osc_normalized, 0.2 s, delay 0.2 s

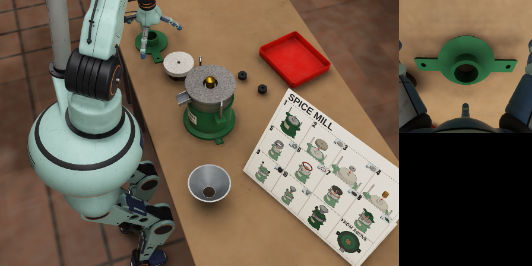R 219 397 27, 0 0 -100, 50 86 0, 142, tips 0 -109 127, 95 55 129, -95 55 129. Base. Camera -63 -894 1275, 20 54 -82, 94 -34 0

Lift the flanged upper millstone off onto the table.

[0.001, -0.008, 0.156, 0.000, 0.000, 0.000, -1.00, 0.000, 0.011, 0.008, -0.006, -0.003, 0.006, 0.009, -0.004, 0.006, 0.000, 0.000, 0.000]
